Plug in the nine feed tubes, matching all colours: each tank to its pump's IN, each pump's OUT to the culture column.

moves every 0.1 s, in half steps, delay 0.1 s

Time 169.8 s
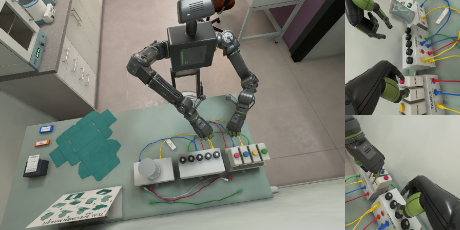C565 R536711315520597484563474427014t515527624i515567625m506544574r490541565l479539559e452648386 L575730322528588462576503564014t515473624i515433625m506457574r490460566l478461560e614727407

R460476481520524487500e465532490 L530478510505484504500
R449488475520526487500e469528493 L532482513505486504500
R443494474521526485500e472522496 L536488518505486504500
R439498473521526485500 L546494523505486504500
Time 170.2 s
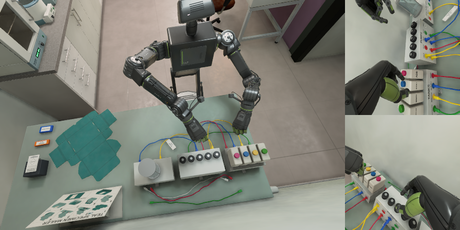C565 R529704312529596494545481413014t515527624i515567625m506544574r490541565l479539559e445652385 L582725324529591470568502573014t515473624i515433625m506457574r490460566l478461560e616725407

R437498472521526485500 L549496524505486504500
R439500475520524487500 L550498522505486504500
R444498476518522488500 L546498521505486504500
R452500478515520490500 L538498519506488502500
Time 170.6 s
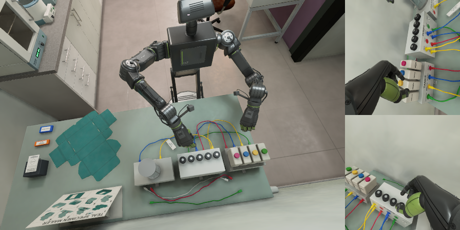C565 R514704305541591504523494403014t515527624i515567625m506544574r490541565l479539559e439657385 L593724329529593478559501581014t515473624i515433625m506457574r490460566l478461560e622725410

R472498488510512492500 L522498512
L507498504500498500500
R499498504
hold
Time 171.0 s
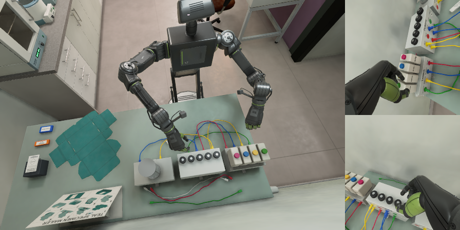C565 R508704302547588507513501401014t515527624i515567625m506544574r490541565l479539559e437659385 L599724332529594482554499584014t515473624i515433625m506457574r490460566l478461560e624724412

hold
hold
R499498502 B501499500
B506494500
B514486500
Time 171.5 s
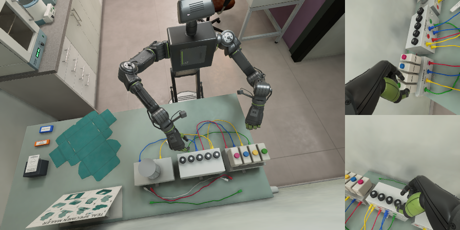C565 R508704302546588507513501401014t515527624i515567625m506544574r490541565l479539559e436659385 L599724332529594482554500584014t515473624i515433625m506457574r490460566l478461560e624725412

B522478500
B529471500
B535465500
B539460501
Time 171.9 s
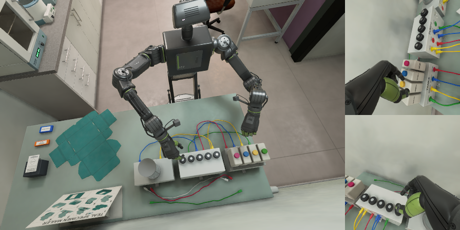C565 R499704290546588507513501401014t515527624i515567625m506544574r490541565l479539559e429660375 L589724320529594481554500584014t515473624i515433625m506457574r490460566l478461560e616724402

B543457501
B545455500
B546454500
B546454501
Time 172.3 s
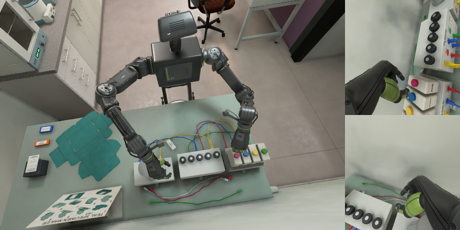C565 R482704268546588507514501401014t515527624i515567625m506544574r490541565l479539559e413659354 L573724298529594482554500584014t515473624i515433625m506457574r490460566l478461560e600724381

B544455501
B541458500
L500496506 B537462500
B532468500
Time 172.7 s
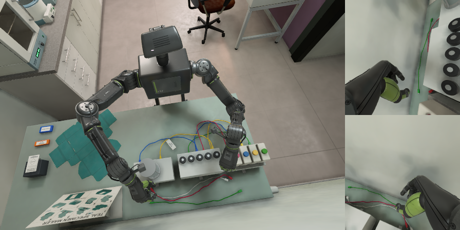C565 R467705248547588507514501401014t515527624i515567625m506544574r490541565l479539559e396659332 L558724278530594482554499584014t515473624i515433625m506457574r490460566l478461560e583725360

B526474500
B519481500
B512489500
hold
